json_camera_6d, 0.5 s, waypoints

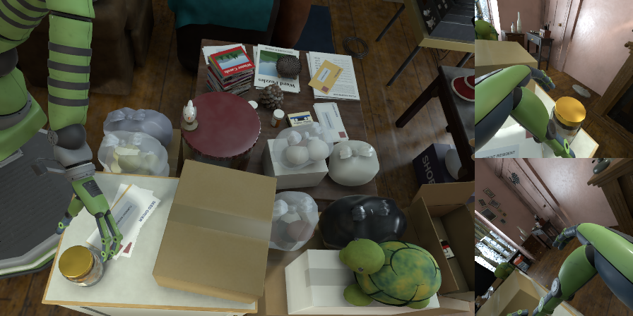R -465 271 562, 84 -7 53, 35 82 -45, 118, tips 15 -28 141, 23 110 144, 6 110 144. L -359 197 779, -31 91 29, -89 -38 24, 118, tips 15 28 141, 23 -110 144, 6 -110 144. Camera 1157, 12 -48 -87
{"right": {"position": [-0.465, 0.271, 0.562], "rotation": [0.406, -0.568, -0.716, 0.352, 0.820, -0.451], "gripper": 0.118, "thumb": [0.015, -0.028, 0.141], "index": [0.023, 0.110, 0.144], "middle": [0.006, 0.110, 0.144]}, "left": {"position": [-0.359, 0.197, 0.779], "rotation": [-0.325, 0.185, -0.927, -0.895, -0.377, 0.239], "gripper": 0.118, "thumb": [0.015, 0.028, 0.141], "index": [0.023, -0.110, 0.144], "middle": [0.006, -0.110, 0.144]}}

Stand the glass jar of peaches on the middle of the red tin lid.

{"right": {"position": [-0.465, 0.271, 0.562], "rotation": [0.406, -0.568, -0.715, 0.352, 0.820, -0.451], "gripper": 0.118, "thumb": [0.015, -0.028, 0.141], "index": [0.023, 0.110, 0.144], "middle": [0.006, 0.110, 0.144]}, "left": {"position": [-0.378, 0.258, 0.798], "rotation": [-0.325, 0.186, -0.927, -0.895, -0.377, 0.239], "gripper": 0.108, "thumb": [0.015, 0.018, 0.144], "index": [0.023, -0.102, 0.145], "middle": [0.006, -0.104, 0.144]}}
